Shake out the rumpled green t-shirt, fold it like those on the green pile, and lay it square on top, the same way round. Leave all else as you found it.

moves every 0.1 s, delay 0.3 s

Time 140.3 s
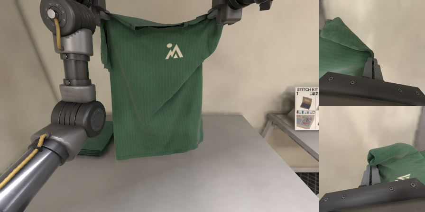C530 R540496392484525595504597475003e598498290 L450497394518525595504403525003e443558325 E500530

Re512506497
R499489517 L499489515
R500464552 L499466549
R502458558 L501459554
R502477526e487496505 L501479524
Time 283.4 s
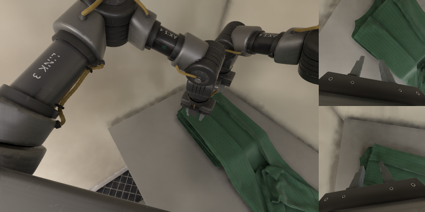C550 R567623376519595524584497446042e582537310 L533622332512598516587498451043e471526330 E512550

R485497475495488504500 L511498459497491502503
R487499477496490503500 L509499465497492502500
R490500481497492502500e507494496 L507500475498495502500
R494501489498496502500 L504501487499497501500
R498500496499498501504
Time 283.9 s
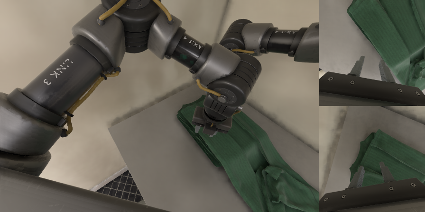C550 R559621364508598519594499467045e591533307 L539621310504599511595499468046e485527322 E512550

R500500500499500500500 L500500500
hold
R499500500500500500497
hold
hold
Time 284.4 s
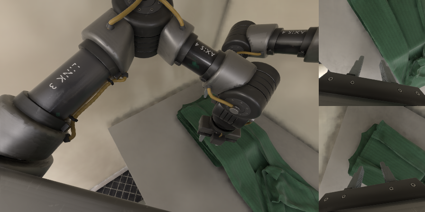C550 R557621360505598517596500472049e592531306 L541621305503599510596500472046e488527320 E512550

hold
hold
R500500500 B500500498
B500500490
B500500478
R502500499 B500500466
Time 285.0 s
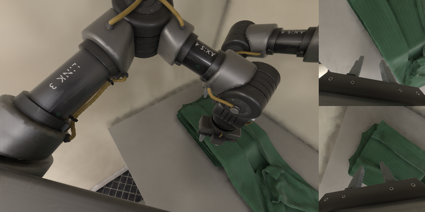C550 R557621360505598517596500472046e592531306 L541621305503599510596500472046e488527320 E512550

B500500455
B500500445
R501500499 L501500499 B500500436
R501500499500501500500 B500500430
L501500499500501500500 B500500425
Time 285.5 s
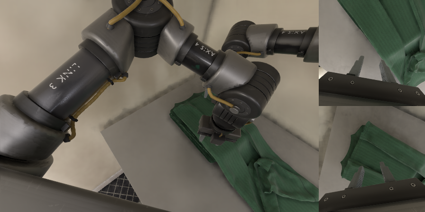C550 R557621360505598517596500472046e594531304 L541621305503599510596500472046e490527320 E512550

B500500420
B500500416
L500499499 B500500415
B500500418
R500499499 B500500420
